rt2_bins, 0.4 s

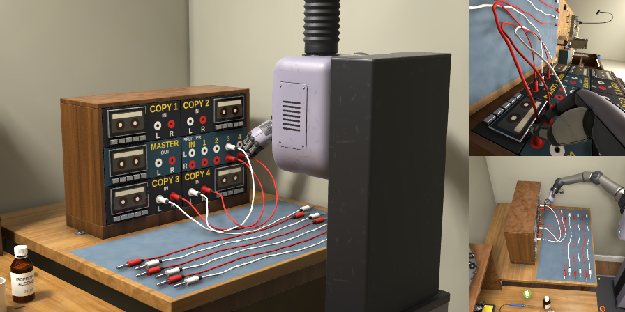R 602 -363 952, 68 5 -73, -8 100 0, 0, tips 17 31 105, 15 46 106, 5 37 58, -9 35 51. Base. Camera -802 1023 1334, 71 -68 -19, -69 -72 0

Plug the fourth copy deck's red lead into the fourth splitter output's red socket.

0 114 126 139 128 129 126 201 127 117 128 127 138 129 128 128 130 128 127 130 128 128 128
